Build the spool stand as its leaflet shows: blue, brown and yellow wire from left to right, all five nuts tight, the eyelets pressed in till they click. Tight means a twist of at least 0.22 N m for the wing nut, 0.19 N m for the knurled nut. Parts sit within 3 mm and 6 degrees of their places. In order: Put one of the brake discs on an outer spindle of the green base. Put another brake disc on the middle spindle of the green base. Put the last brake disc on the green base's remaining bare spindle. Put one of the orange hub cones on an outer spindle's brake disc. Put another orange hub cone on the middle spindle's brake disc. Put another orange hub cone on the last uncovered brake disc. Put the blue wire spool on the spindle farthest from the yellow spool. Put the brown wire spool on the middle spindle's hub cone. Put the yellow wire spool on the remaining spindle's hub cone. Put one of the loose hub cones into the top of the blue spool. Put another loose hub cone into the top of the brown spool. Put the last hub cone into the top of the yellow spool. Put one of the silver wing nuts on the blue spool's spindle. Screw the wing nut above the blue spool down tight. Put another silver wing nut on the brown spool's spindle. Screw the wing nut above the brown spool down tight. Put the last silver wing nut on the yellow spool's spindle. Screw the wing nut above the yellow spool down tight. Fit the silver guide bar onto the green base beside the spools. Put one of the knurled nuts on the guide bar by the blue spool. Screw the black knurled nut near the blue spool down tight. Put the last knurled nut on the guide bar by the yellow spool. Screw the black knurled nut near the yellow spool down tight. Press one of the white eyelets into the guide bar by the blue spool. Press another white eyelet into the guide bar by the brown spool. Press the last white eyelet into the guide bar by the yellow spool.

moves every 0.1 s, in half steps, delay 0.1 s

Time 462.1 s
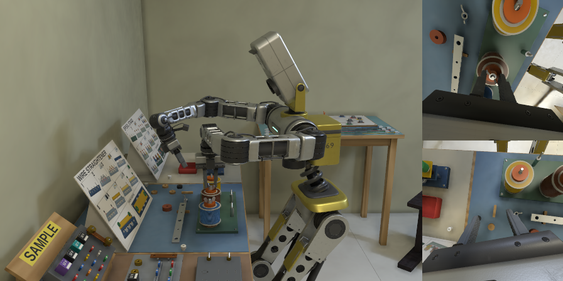C516 R469647676541590513530500405059e497595720 L497655630500600500600500501026e517596561

L500500500500538500500
L500500500500562500500
L500500500500582500500
L500500500500566500500
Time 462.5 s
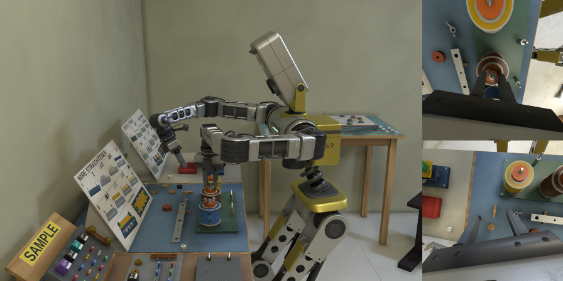C516 R469647676541590513530500405059e497595720 L497655630500600500593500463026e517595561

L500500500500536500500
L500500500500522500500
L500500500500518500500
L500500500500492500500
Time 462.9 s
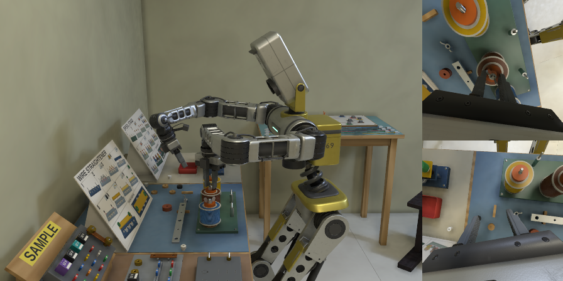C516 R469647676541590513530500405059e497595720 L497655630500600500578500438026e517596561

hold
L500500500500494500500
hold
hold
L500500500500520500500
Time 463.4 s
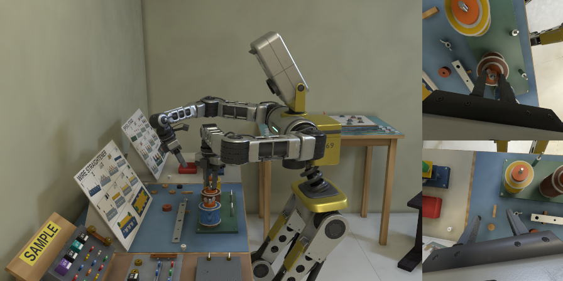C516 R469647676541590513530500405059e497595720 L497655630500600500581500442026e517596561

L500500500500538500500
L500500500500546500500
L500500500500548500500
L500500500500548500500
